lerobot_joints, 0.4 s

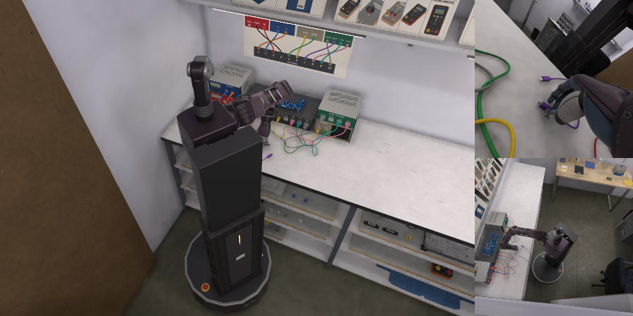R joints 55 67 -111 65 -52 77 24, 240 -407 820, -13 8 -99, -71 69 15, 7, tips 12 28 104, 18 52 105, 4 44 101, -10 52 102, -23 53 92. Torso joints 769. Base. Camera -767 311 2125, 58 -31 -76, -50 -87 -3
{"j1.pos": 54.9, "j2.pos": 67.0, "j3.pos": -110.5, "j4.pos": 65.2, "j5.pos": -51.6, "j6.pos": 77.0, "j7.pos": 24.1, "grip.pos": 9, "thumb_x.pos": 12.3, "thumb_y.pos": 28.0, "thumb_z.pos": 104.1, "index_x.pos": 18.0, "index_y.pos": 51.8, "index_z.pos": 105.4, "middle_x.pos": 3.6, "middle_y.pos": 44.1, "middle_z.pos": 101.1, "ring_x.pos": -10.0, "ring_y.pos": 51.7, "ring_z.pos": 101.8, "little_x.pos": -23.1, "little_y.pos": 52.9, "little_z.pos": 92.0, "t1.pos": 768.9, "forward.pos": 0.0, "left.pos": 0.0, "turn_left.pos": 0.0}

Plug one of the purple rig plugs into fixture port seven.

{"j1.pos": 54.9, "j2.pos": 68.6, "j3.pos": -111.0, "j4.pos": 69.8, "j5.pos": -54.0, "j6.pos": 71.8, "j7.pos": 26.9, "grip.pos": 19, "thumb_x.pos": 12.8, "thumb_y.pos": 27.2, "thumb_z.pos": 104.3, "index_x.pos": 17.3, "index_y.pos": 50.8, "index_z.pos": 105.5, "middle_x.pos": 2.7, "middle_y.pos": 60.5, "middle_z.pos": 109.0, "ring_x.pos": -10.1, "ring_y.pos": 51.6, "ring_z.pos": 101.8, "little_x.pos": -23.2, "little_y.pos": 52.8, "little_z.pos": 92.0, "t1.pos": 768.3, "forward.pos": -0.1, "left.pos": 0.1, "turn_left.pos": 0.0}
